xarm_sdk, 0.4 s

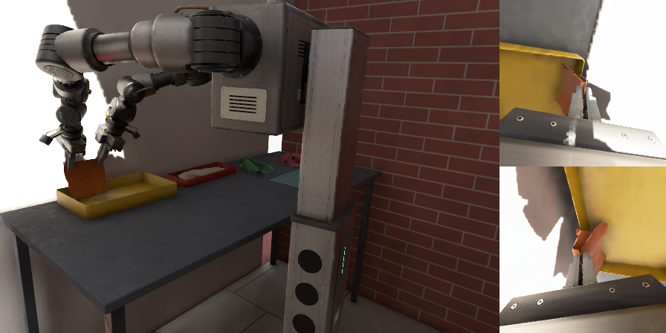R 706 41 136, 45 15 -88, -89 18 -42, 4. L 726 144 135, 39 -16 -91, 89 -18 42, 4. Base. Camera -341 856 448, 46 -85 -25, -88 -48 4
right.set_servo_cartesian([705.7, 41.4, 136.2, -154.6, 12.4, -95.6])
right.set_gripper_position(27)
left.set_servo_cartesian([726.2, 144.0, 135.2, 155.2, 3.9, 76.9])
left.set_gripper_position(34)
base.move(0.0, 0.0, 0.0)

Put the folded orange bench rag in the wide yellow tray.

right.set_servo_cartesian([673.0, 48.2, 111.4, -154.5, 12.4, -95.5])
right.set_gripper_position(0)
left.set_servo_cartesian([693.0, 150.9, 110.1, 155.0, 3.9, 76.9])
left.set_gripper_position(50)
